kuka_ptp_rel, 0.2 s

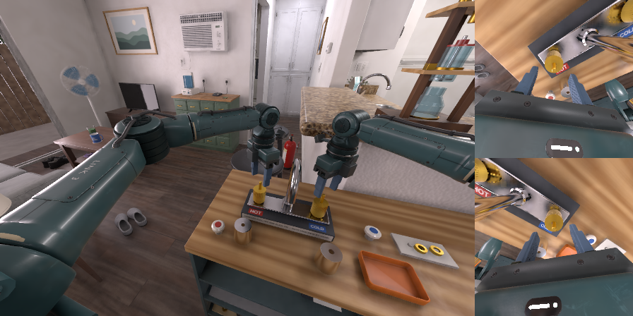R joints 97 20 -93 67 97 -91 2, 566 -106 152, 0 1 -100, 71 -71 -1, 60. L joints 97 18 -94 66 97 -91 3, 564 96 152, 0 -1 -100, -71 -71 1, 60. Torso joints 322. Base. Camera 115 28 494, 81 27 -51, 32 -95 0

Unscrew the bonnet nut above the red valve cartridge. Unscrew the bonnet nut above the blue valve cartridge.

R: PTP_REL {A1 -0.80, A2 0.01, A3 -0.33, A4 0.03, A5 -0.37, A6 0.79, A7 4.20}
L: PTP_REL {A1 -0.91, A2 -0.11, A3 -0.14, A4 -0.22, A5 -0.51, A6 0.61, A7 -8.91}
